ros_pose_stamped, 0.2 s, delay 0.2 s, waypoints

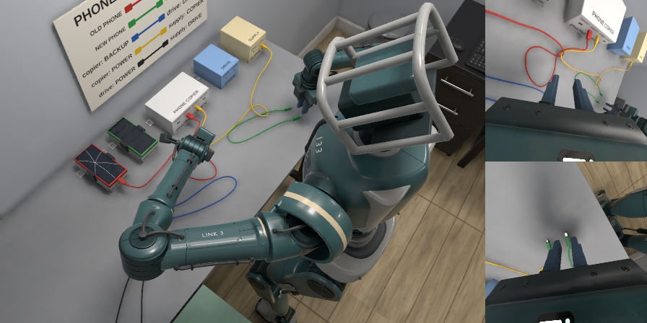R 308 -282 59, 0 1 -100, -90 43 0, 20. L 438 96 136, 32 -48 -81, 2 -86 52, 29. Base. Camera -4 568 1122, 27 -44 -85, -80 -60 5
right_pose: {position: {x: 0.3079, y: -0.2815, z: 0.0588}, orientation: {x: -0.535, y: 0.845, z: 0.002, w: 0.003}}
right_gripper: {position: 0.0195}
left_pose: {position: {x: 0.4383, y: 0.0961, z: 0.1357}, orientation: {x: 0.951, y: 0.051, z: 0.156, w: 0.263}}
left_gripper: {position: 0.0285}
base: {forward: 0.0000, left: 0.0000, turn_left: 0.000}

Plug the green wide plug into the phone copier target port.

right_pose: {position: {x: 0.3073, y: -0.2817, z: 0.0583}, orientation: {x: -0.537, y: 0.843, z: 0.002, w: 0.003}}
left_pose: {position: {x: 0.3934, y: 0.0188, z: 0.1565}, orientation: {x: 0.917, y: 0.065, z: 0.154, w: 0.362}}
base: {forward: -0.0004, left: 0.0004, turn_left: 0.000}
